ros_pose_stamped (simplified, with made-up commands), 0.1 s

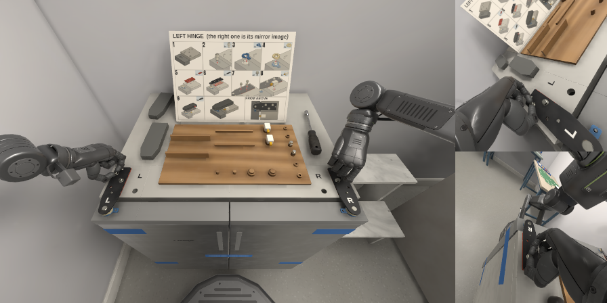R 433 -336 8, -4 1 -100, -92 40 4, 0, tips 17 35 106, 20 55 108, 6 43 66, -10 40 59, -22 41 53. L 436 334 6, 3 -2 -100, -89 45 -4, 0, tips 18 -36 106, 19 -56 108, 7 -44 65, -10 -41 58, -21 -40 52. Base. Head 0 43. Camera 128 1 466, 65 0 -76, 0 -100 0
right_pose: {position: {x: 0.4327, y: -0.3356, z: 0.0078}, orientation: {x: 0.547, y: -0.837, z: -0.016, w: 0.015}}
right_gripper: {position: 0.0000}
right_thumb: {thumb_x: 0.0174, thumb_y: 0.0347, thumb_z: 0.1061}
right_index: {index_x: 0.0201, index_y: 0.0549, index_z: 0.1082}
right_middle: {middle_x: 0.0063, middle_y: 0.0434, middle_z: 0.0663}
right_ring: {ring_x: -0.0097, ring_y: 0.0403, ring_z: 0.0588}
right_little: {little_x: -0.0215, little_y: 0.0408, little_z: 0.0532}
left_pose: {position: {x: 0.4360, y: 0.3344, z: 0.0063}, orientation: {x: -0.526, y: 0.850, z: -0.017, w: 0.008}}
left_gripper: {position: 0.0000}
left_thumb: {thumb_x: 0.0178, thumb_y: -0.0359, thumb_z: 0.1058}
left_index: {index_x: 0.0185, index_y: -0.0563, index_z: 0.1078}
left_middle: {middle_x: 0.0067, middle_y: -0.0436, middle_z: 0.0651}
left_ring: {ring_x: -0.0095, ring_y: -0.0410, ring_z: 0.0575}
left_little: {little_x: -0.0210, little_y: -0.0402, little_z: 0.0520}
base: {forward: 0.0000, left: 0.0000, turn_left: 0.000}
head: {pan: 0.001, tilt: 0.751}

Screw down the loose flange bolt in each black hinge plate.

right_pose: {position: {x: 0.4335, y: -0.3364, z: 0.0060}, orientation: {x: 0.406, y: -0.914, z: -0.018, w: 0.013}}
right_thumb: {thumb_x: 0.0183, thumb_y: 0.0432, thumb_z: 0.1021}
right_index: {index_x: 0.0205, index_y: 0.0455, index_z: 0.1027}
right_middle: {middle_x: 0.0063, middle_y: 0.0434, middle_z: 0.0648}
right_ring: {ring_x: -0.0097, ring_y: 0.0412, ring_z: 0.0578}
right_little: {little_x: -0.0214, little_y: 0.0414, little_z: 0.0518}
left_pose: {position: {x: 0.4367, y: 0.3346, z: 0.0052}, orientation: {x: -0.386, y: 0.922, z: -0.018, w: 0.004}}
left_thumb: {thumb_x: 0.0184, thumb_y: -0.0437, thumb_z: 0.1023}
left_index: {index_x: 0.0198, index_y: -0.0476, index_z: 0.1031}
left_middle: {middle_x: 0.0067, middle_y: -0.0435, middle_z: 0.0640}
left_ring: {ring_x: -0.0096, ring_y: -0.0410, ring_z: 0.0572}
left_little: {little_x: -0.0207, little_y: -0.0408, little_z: 0.0516}
base: {forward: -0.0001, left: 0.0000, turn_left: 0.000}
